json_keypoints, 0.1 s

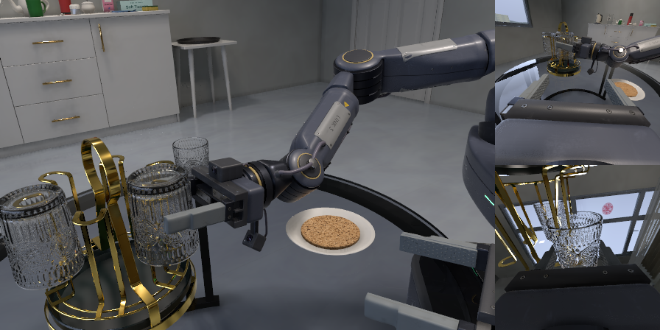R 635 311 157, 66 74 10, -75 67 0, 74. L 363 354 131, 93 -37 -7, -37 -93 -3, 110. Camera 432 692 387, 21 -90 -39, -98 -21 -4
{"right": {"points": [555.5, 222.1, 145.2, 670.2, 279.7, 157.2, 600.0, 342.4, 157.6]}, "left": {"points": [252.3, 398.7, 139.9, 339.3, 294.1, 129.7, 387.7, 414.7, 133.0]}}

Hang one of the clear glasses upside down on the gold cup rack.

{"right": {"points": [556.2, 222.8, 135.0, 667.3, 283.6, 147.0, 604.3, 339.9, 147.4]}, "left": {"points": [252.3, 398.6, 139.8, 339.4, 294.0, 129.6, 387.7, 414.6, 133.1]}}
